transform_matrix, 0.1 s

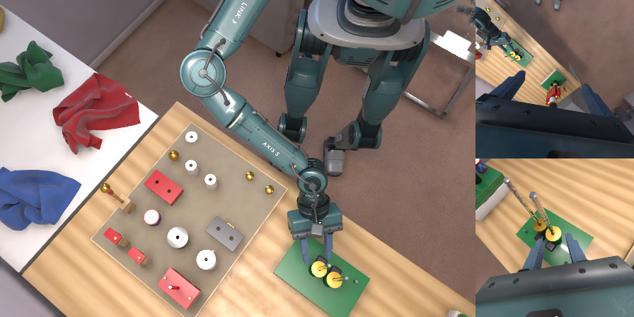R 581 -98 868, 68 21 -71, 29 -96 0, 42. L 513 205 1315, 0 0 -100, 0 100 0, 110. Base. Camera 685 -266 1767, -34 -4 -94, -10 99 0
right matrix: 0.677 0.293 0.675 0.581 0.205 -0.956 0.209 -0.098 0.707 -0.003 -0.707 0.868; gripper: 0.042
left matrix: -1.000 0.000 0.002 0.513 0.000 1.000 0.000 0.205 -0.002 0.000 -1.000 1.315; gripper: 0.110
base: 0.000 0.000 0.000

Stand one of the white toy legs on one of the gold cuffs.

right matrix: 0.689 0.228 0.688 0.554 0.159 -0.974 0.163 -0.125 0.707 -0.003 -0.707 0.870
